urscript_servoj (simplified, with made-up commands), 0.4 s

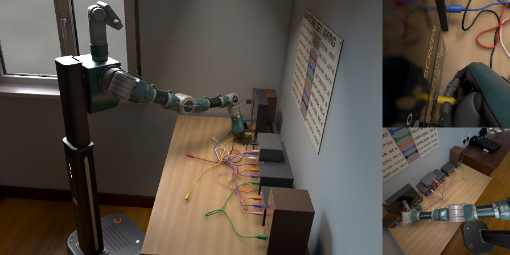R joints 60 6 -6 25 -21 -79 164, 735 -330 813, 63 -21 -74, -72 -51 -47, 0, tips 15 35 107, 18 55 109, 6 45 63, -10 43 55, -22 42 51. Torso joints 709. Base. Camera -663 -1443 1767, 58 67 -46, 76 -65 2
servoj([1.0406, 0.1071, -0.0988, 0.4286, -0.3662, -1.3751, 2.8555])
rq_move(255)
set_thumb([0.015, 0.035, 0.107])
set_index([0.018, 0.055, 0.109])
set_middle([0.006, 0.045, 0.063])
set_ring([-0.010, 0.043, 0.055])
set_little([-0.022, 0.042, 0.051])
set_torso([0.709])
set_base([0.000, 0.000, 0.0000])

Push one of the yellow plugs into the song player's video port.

servoj([1.1816, 0.1030, -0.1094, 0.1455, -0.3796, -1.2391, 2.9004])
set_thumb([0.020, 0.058, 0.092])
set_index([0.024, 0.035, 0.093])
set_ring([-0.011, 0.043, 0.056])
set_base([-0.001, 0.000, 0.0014])
